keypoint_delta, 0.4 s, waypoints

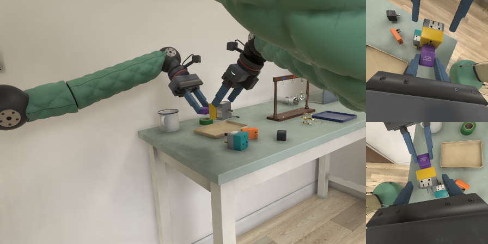R 115 139 770, -47 78 42, 67 1 74, 75. L 49 168 828, 49 75 -45, -67 -1 -74, 36. Camera 1100, -2 25 97, 100 8 0

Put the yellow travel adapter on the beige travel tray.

R485523511508501509495500494 L499500500508499507495499493
